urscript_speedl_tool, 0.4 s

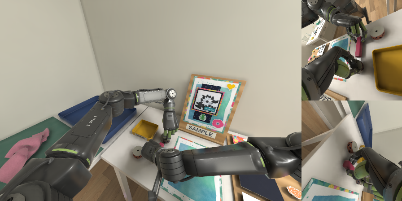R 14 472 277, 26 87 42, -85 0 53, 20, tips 16 27 124, 24 62 125, 6 62 125, -10 43 56, -22 42 51. L 85 448 383, 1 100 1, 1 -1 100, 18, tips 14 -29 124, 24 -62 126, 6 -61 125, -10 -40 61, -21 -39 55. Base. Camera 495, 0 51 86, 100 0 0

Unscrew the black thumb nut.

speedl(in_tool([0.000, 0.001, 0.000, 0.00, 0.00, 0.00]), a=5) # right
rq_move(240) # right
set_thumb([0.000, 0.000, 0.000]) # right
set_index([0.000, 0.000, 0.000]) # right
set_middle([0.000, 0.000, 0.000]) # right
set_ring([0.000, 0.000, 0.000]) # right
set_little([0.000, 0.000, 0.000]) # right
speedl(in_tool([0.002, 0.001, -0.002, -0.01, 0.00, -2.00]), a=5) # left
rq_move(248) # left
set_thumb([0.002, -0.010, -0.004]) # left
set_index([0.000, 0.003, -0.003]) # left
set_middle([0.000, 0.004, -0.003]) # left
set_ring([0.000, -0.002, -0.006]) # left
set_little([-0.002, -0.003, -0.006]) # left
set_base([0.000, 0.000, 0.000])
